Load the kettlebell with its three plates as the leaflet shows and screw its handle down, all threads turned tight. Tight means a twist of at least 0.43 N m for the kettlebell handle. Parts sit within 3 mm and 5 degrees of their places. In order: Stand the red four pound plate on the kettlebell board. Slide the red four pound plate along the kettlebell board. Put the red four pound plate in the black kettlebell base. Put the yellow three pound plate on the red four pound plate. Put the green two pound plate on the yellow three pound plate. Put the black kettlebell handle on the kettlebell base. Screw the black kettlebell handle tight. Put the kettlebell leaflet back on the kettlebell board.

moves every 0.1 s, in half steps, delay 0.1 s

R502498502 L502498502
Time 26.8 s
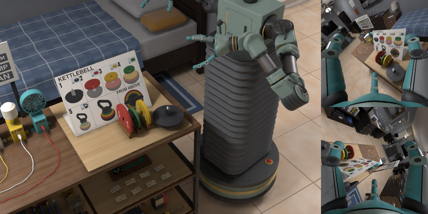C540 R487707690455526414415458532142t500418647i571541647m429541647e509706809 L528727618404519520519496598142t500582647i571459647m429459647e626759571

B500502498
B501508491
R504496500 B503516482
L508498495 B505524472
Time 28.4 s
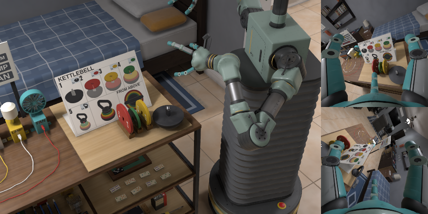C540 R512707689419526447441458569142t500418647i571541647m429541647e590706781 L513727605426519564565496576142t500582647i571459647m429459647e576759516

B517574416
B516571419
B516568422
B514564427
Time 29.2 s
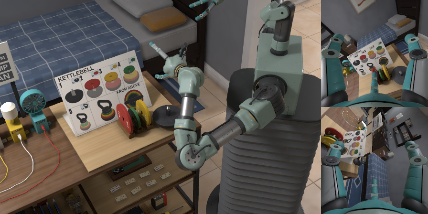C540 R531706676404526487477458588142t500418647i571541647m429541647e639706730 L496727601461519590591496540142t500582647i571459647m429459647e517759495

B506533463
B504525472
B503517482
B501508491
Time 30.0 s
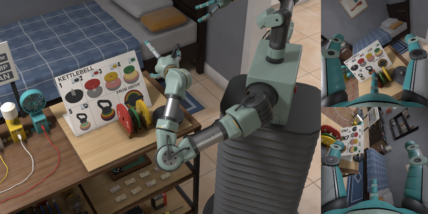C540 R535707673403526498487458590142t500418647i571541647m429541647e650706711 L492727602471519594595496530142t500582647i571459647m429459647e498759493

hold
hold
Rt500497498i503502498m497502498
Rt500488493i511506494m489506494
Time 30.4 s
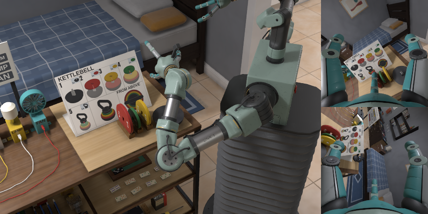C540 R535707673403526498486458590142t500418647i571541647m429541647e650706711 L492727602471519594595496530142t500582647i571459647m429459647e498759493

Rt500479486i519511487m481511487
Rt500477483i521512484m479512484
Rt500484487i515509487m485509487
hold
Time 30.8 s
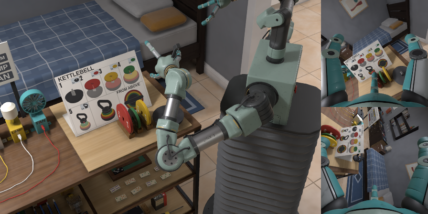C540 R535707673403526498486458590142t500395631i590552634m410552634e650706711 L492727602471519594595496530142t500582647i571459647m429459647e498759493

hold
hold
R504504500496498498500t500502502i497498502m503498502 L496508496498502498500t500497500i498501500m502501500
R506514503492496499500t500511509i490494508m510494508 L489520495494504497500t500489500i490506500m510506500
R509532509483492496500t500512509i489493508m511493508 L473546493487506493500t500488500i490506500m510506500
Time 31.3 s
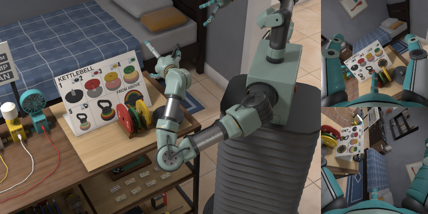C540 R535707673404526497486458590142t500391627i593554630m407554630e650706711 L492727602471519594595496530142t500581647i571459647m429459647e499759493

R509550513475490493500t500508506i490494507m510494507 L459568490481510490500t500490500i490505500m510506500
R512568517466486487500t500505504i498499501m502499501 L444592488474512487500t500493500i491505500m509505500
R514578517462486486500t500503503i498499502m502499502 L436606487470512483500t500494500i490506500m510505500
R515582512460488482500t500504503 L432614487468510481500t500495500i491506500m510505500
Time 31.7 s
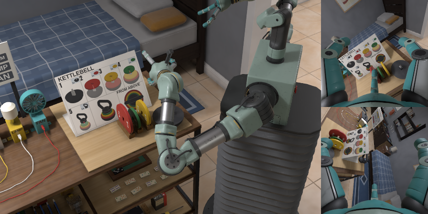C540 R536714675405529489480470593142t500403636i583548638m417548638e649719716 L486737601477529593596494526118t500568647i558466647m442467647e501761489

R515580510459492478500t500504502i493496505m507496505 L432616489468506481500t500494500i491506500m509506500
R513576507461498474500t500501500i498499501m502499501 L432614489468504481500t500493500i490506500m509506500
R509572507461502472500t500500501 L435614491468500481500t500492500i490505500m510506500
R507568505463508472500t500499500m498501498 L437614491468498479500t500492500i490505500m510506500
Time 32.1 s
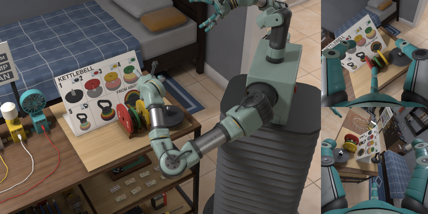C540 R538728677409535477473495596142t500407639i579546641m421546641e642746720 L475757599485548587597488523095t500560647i546474647m454473647e501762489

R503562506463510472500i502501499 L437614495468496479500t500492500i490506500m510506500
R499556506465514470500 L437614497468494479500t500492500i490506500m511506500
R494554505467518469500 L439612498468494481500t500491500i489506500m511506500
R492550503469520469500e510456503 L443604498470492483500t500489500i495503500m505503500
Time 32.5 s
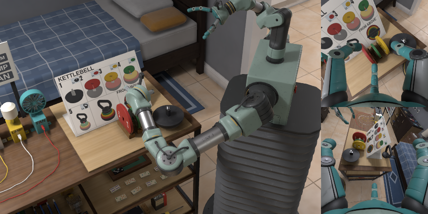C540 R538739678415544472479520596142t500406639i581547639m419547639e640754719 L464777598491564576595481527071t500550647i535480647m465480647e499763494

R490546499471522469500e511436505 L452592499472492485500t500488500i495503500m504502500
R492540499473520471500e524396501 L466568500479494490500t500487500
R492534497475520474500e533344490 L478544498485496494500t500496499i493504498m507504498
R490532497477520474500e525328485 L488526497492498497500t500498500i499500500m501501500
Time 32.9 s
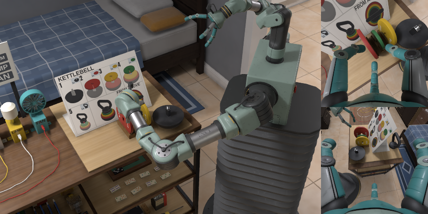C540 R536748678420554473495539592142t500406639i582547639m419547639e642745720 L455793598495576565591477533051t500536647i528484647m472484647e496763502

R487532491477524474500e496332480 L494510497496498498500t500498500
R482536486475524472500e466362484
R478538480475526471500e446380486 Lm499499500
R478538478475528469500e432396485
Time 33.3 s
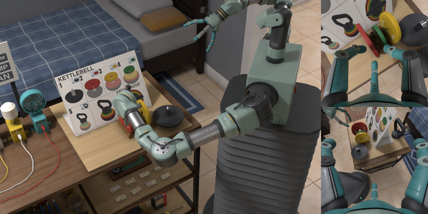C540 R534753678425561475511549586142t500406639i582547639m419547639e644719717 L454797598496578562591477535046t500533647i526485647m474485647e495763504

R477536474477528468500e422410484
R477534470479530468500e414420483
R476534466481530470500e407426480
R476534462481532470500
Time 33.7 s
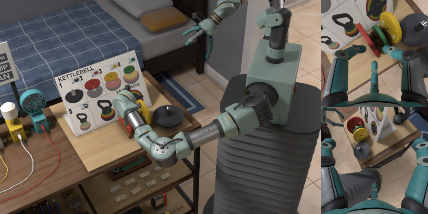C540 R530761674434571477536557574142t500406639i582547639m419547639e633703715 L453797598495579562591477536046t500531647i526484647m473484647e495763504

R475536458483532470500
R475536452483532470500
R476536448487534469500e386460470
R480538444489534469500
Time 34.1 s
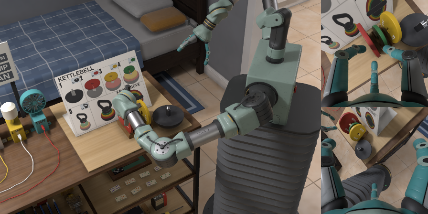C540 R526767668444580480558556559142t500406639i582547639m419547639e616692710 L453797598495579562591477536046t500531647i526484647m473484647e495763504

R483538439491536469500
R485540435493536469500e381484458 L504498500
R489540431497536470500e379502463
R493540430499536470500e382520468
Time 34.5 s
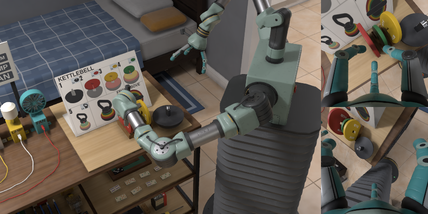C540 R523773660454587484576548545142t500406639i582547639m419547639e598687704 L453797598495579562591477536046t500531647i526484647m473484647e495763504

R497540430503536472500e382526464
R503540433505536473500e386538466
R507538437507534475500e391570481
R508532447508530479500e406602502
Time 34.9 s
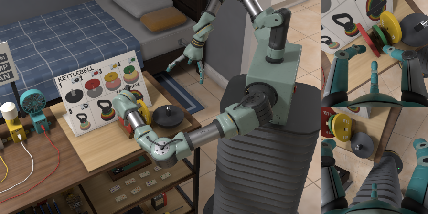C540 R522781648469595494592531525142t500406639i582547639m419547639e579690698 L453797598495578562591477536046t500531647i526484647m473484647e495763504

R508524461506524485500e427610512
R508516477505516491500e451592513
R507508489502508496500e475556509
hold
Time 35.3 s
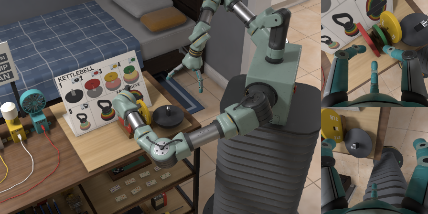C540 R523786641478598501597522512142t500406639i582547639m419547639e566705699 L453797597495578562591477536046t500531647i526484647m473484647e495763504

hold
hold
hold
hold
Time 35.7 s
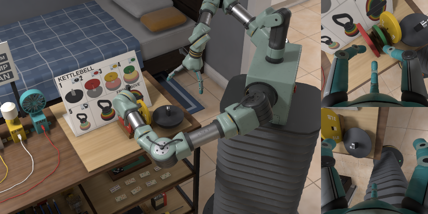C540 R523787640479598502597520510142t500406639i582547639m419547639e565708699 L453797597495578562591477536046t500531647i526484647m473484647e495763504

hold
R502496500
R504494500 L504494502
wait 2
R504498502
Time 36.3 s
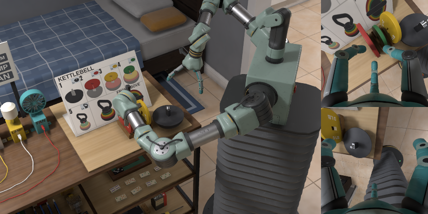C540 R523787640480598502597520510142t500406639i582547639m419547639e565708699 L453797598495578562591477536046t500531647i526484647m473484647e495763504

hold
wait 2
R502496502
R503494508502502502500
R502490520504504502500
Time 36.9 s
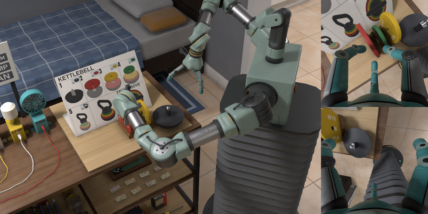C540 R523787641479598502597520510142t500406639i582547639m419547639e565708700 L453797598495578562591477536046t500531647i526484647m473484647e495763504

R502486534506508503500
R501480550506512503500
R505474566508514503500
R506468580511518505500e554468520
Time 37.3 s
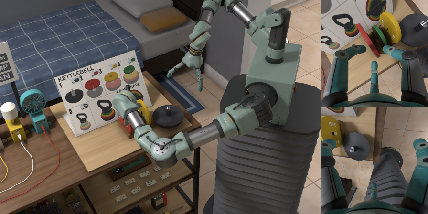C540 R523785645478597505597521507142t500406639i582547639m419547639e568706701 L453797598495578562591477535046t500531647i526484647m473484647e495763504

R512462591511520505500e567462521
R517458601513524507500e577460524
R524452608511528507500e587466527
R530450615511530509500e595470526
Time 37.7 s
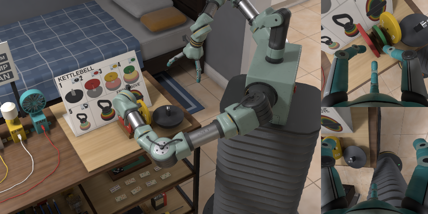C540 R524780660477596513597524498142t500406639i582547639m419547639e579701705 L453797598495578562591477535046t500531647i526484647m473484647e495763504

R539448619509532509500e603476527
R549450619507534509500e611482526
R559452616503534508500e617492526
R566456612499536508500e621502523
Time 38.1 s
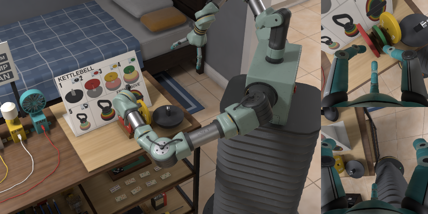C540 R530772679475594522594529482142t500406639i582547639m419547639e596696710 L453797598495578562591477535046t500531647i526484647m473484647e495763504

R573464603495534509500e623516521
R576472592491534511500e621530519
R577484580487532511500e617544518
R573494567483530512500e608558517
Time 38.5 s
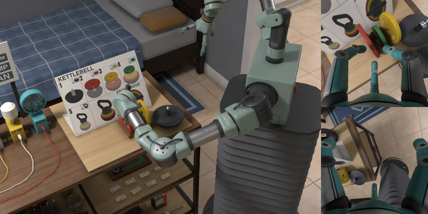C540 R539766695475594524588533466142t500406639i582547639m419547639e618698714 L453797598495578562591477535046t500531647i526484647m473484647e495763504

R568506551479526510500e598570516
R560518536475520511500e586582513
R548526519473514511500e570592513 L502498498
R535534504471510511500e552600513
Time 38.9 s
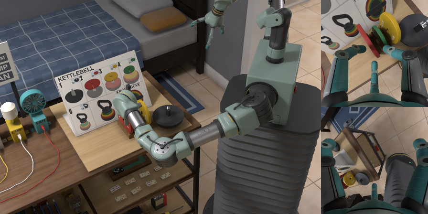C540 R552766707471594517578534447142t500406639i582547639m419547639e637710717 L454797598495578562591477535046t500531647i526484647m473484647e495763504

R519536490469504511500e536604512
R505538475467500512500e517602510
R494538462467494514500e503602512
R483534454469490513500e491598509
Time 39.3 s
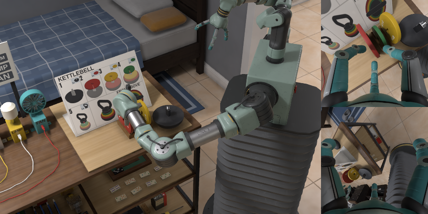C540 R556771707466594504574529439142t500406639i582547639m419547639e644728719 L454797598495578562591477536046t500531647i526484647m473484647e495763504

R472528445473484513500e477596509
R465522437475480513500e458590506
R460518430477476510500e444588506
R456512426479476510500e436580505
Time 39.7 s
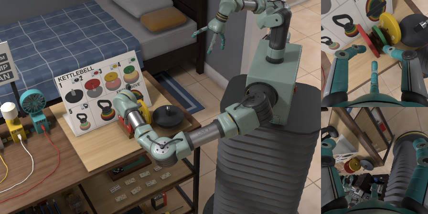C540 R551777698459590484576524440142t500406639i582547639m419547639e642744720 L454797598495578562591477536046t500531647i526484647m473484647e495763504

R454504426481474510500e430570503
R454498426485474510500e426558502
R458492428487474509500e426548500
R463490432491476509500e427538498
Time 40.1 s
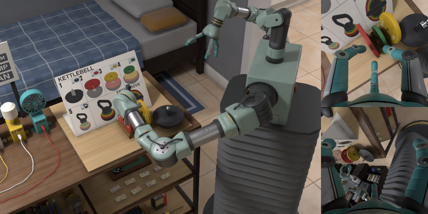C540 R544779687458585469582522447142t500406639i582547639m419547639e631756721 L454797598495579562591477536046t500531647i526484647m473484647e495763504

R467488437493476509500e433530497
R472488445495478507500e437522497
R477488452496482504500e445514498
R482488460496486504500
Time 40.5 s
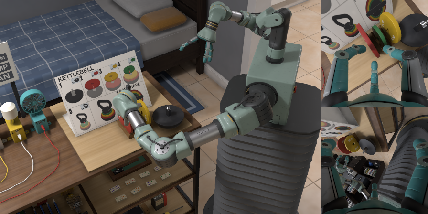C540 R537778675459581458588524460142t500406639i582547639m419547639e621761720 L454797598495578562591477536046t500531647i526484647m473484647e495763504

R487490469498488504500
R491492477
R497494486
hold
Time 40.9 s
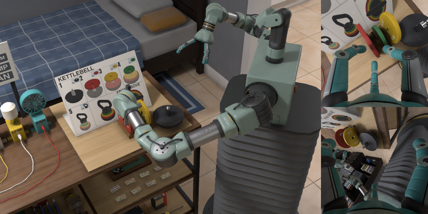C540 R534776669461580454591525466142t500406639i582547639m419547639e615762720 L454797598495578562591477536046t500531647i526484647m473484647e495763504

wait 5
R502498496
hold
hold
hold
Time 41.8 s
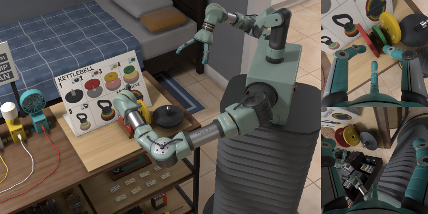C540 R534776668461580454591525467142t500406639i582547639m419547639e614763720 L454797598495578562591477536046t500531647i526484647m473484647e495763504

R502496498504498500500 L498502502
R502496498508496499500 L495508509
R502496498516492496500 L490520519
R502496498524488495500 L485532526498500500500
R502496496533484492500 L481544532
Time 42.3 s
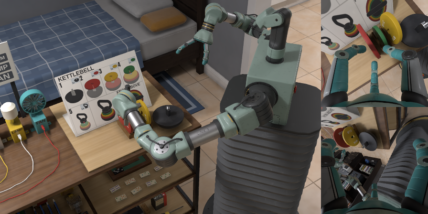C540 R534776668462581456592526469142t500406639i582547639m419547639e612762720 L453798599495578562591477536046t500531647i526484647m473484647e495764505

R499496494539480492500 L479550532
R499496494543480491500 L480554534
R499496494543480491500 L479556532
R501494494539482492500 L483554532
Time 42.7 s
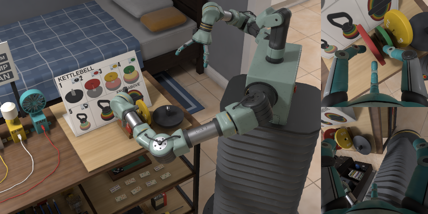C540 R534776668469589468595526482142t500406639i582547639m419547639e603756720 L450805604496579561591477536046t500531647i526484647m473484647e494767513

R502494496535484492500 L485550530
R502496496528488495500 L488538523
R502496498520490496500 L492528517
L497514508
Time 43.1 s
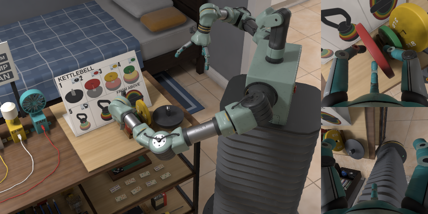C540 R534776668476596486597524497142t500406639i582547639m419547639e594749719 L446814610496579561591477535046t500531647i526484647m473484647e494771520

hold
hold
hold
hold
hold
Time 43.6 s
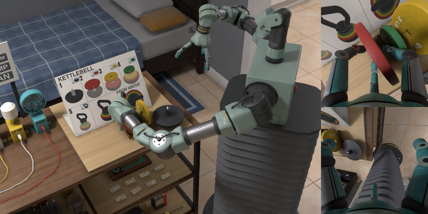C540 R534776668477597491597523502142t500406639i582547639m419547639e593747719 L445817611495579561591478536046t500531647i526484647m473484647e494771522

L502496498
hold
L502496496
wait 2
L502496498t500494500i495503500m504503500
hold
Lt500494500i495503500m504503500
Lt500494500i495503500m505502500
